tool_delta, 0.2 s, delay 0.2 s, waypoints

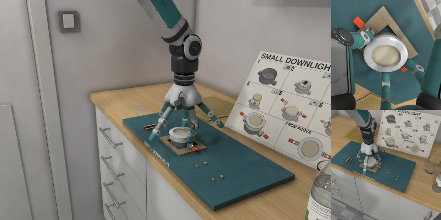R 56 363 790, 0 100 0, -42 0 91, 77, tips 0 -47 147, 112 -36 130, 27 38 147, -27 37 147, -113 -37 129. Camera 426, 0 35 94, 100 -1 0

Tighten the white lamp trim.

R499500500500500500483t500514496i494502505m494491497r506491497l506502505
